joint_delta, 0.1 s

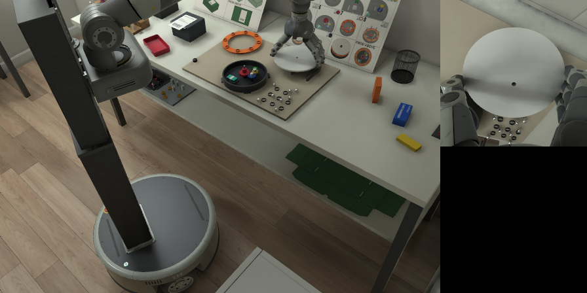R joints 6 69 13 57 -33 65 38, 776 4 900, 0 0 -100, 67 -74 0, 152, tips 0 -102 170, 30 98 173, 0 102 172, -30 98 173. Torso joints 882. Base. Camera -29 -1152 1847, 24 65 -72, 90 -43 -9

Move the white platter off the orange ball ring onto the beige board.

R518524495453498523460500t500508505i500497501m500491505r500497502
